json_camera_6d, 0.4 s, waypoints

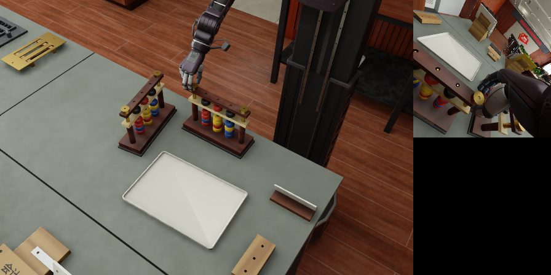R -43 -180 1312, -2 69 73, -58 59 -57, 33, tips 13 16 105, 20 62 105, 6 63 106, -8 33 55, -18 33 50. Base. Camera 1061, -1 -66 -75
{"arm": {"position": [-0.043, -0.180, 1.312], "rotation": [0.815, 0.433, -0.386, -0.579, 0.585, -0.567], "gripper": 0.033, "thumb": [0.013, 0.016, 0.105], "index": [0.020, 0.062, 0.105], "middle": [0.006, 0.063, 0.106], "ring": [-0.008, 0.033, 0.055], "little": [-0.018, 0.033, 0.050]}, "base": [0.000, 0.000, 0.000]}

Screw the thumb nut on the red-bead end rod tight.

{"arm": {"position": [-0.042, -0.180, 1.313], "rotation": [0.810, 0.437, -0.392, -0.586, 0.581, -0.565], "gripper": 0.025, "thumb": [0.013, 0.022, 0.104], "index": [0.020, 0.059, 0.105], "middle": [0.006, 0.059, 0.105], "ring": [-0.008, 0.034, 0.055], "little": [-0.018, 0.033, 0.050]}, "base": [0.000, 0.000, 0.000]}
